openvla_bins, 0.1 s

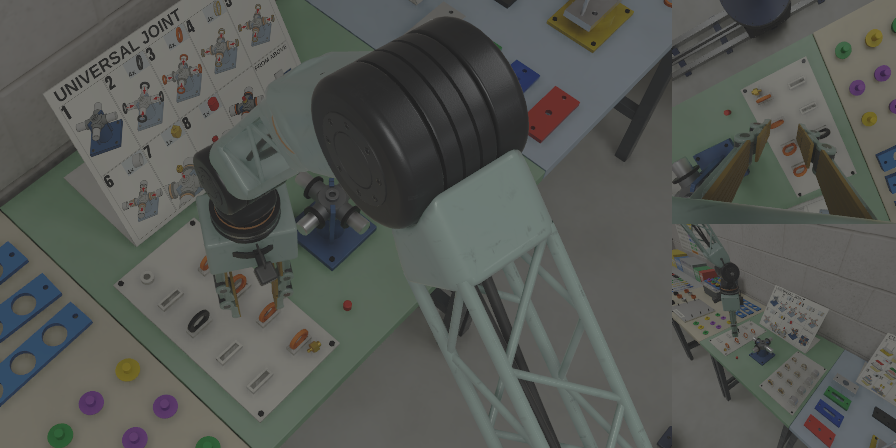R -119 108 1409, -2 51 86, -97 19 -14, 53. Base. Camera 1359, 3 -51 -86

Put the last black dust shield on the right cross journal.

113 131 126 129 113 107 76 128 128 128
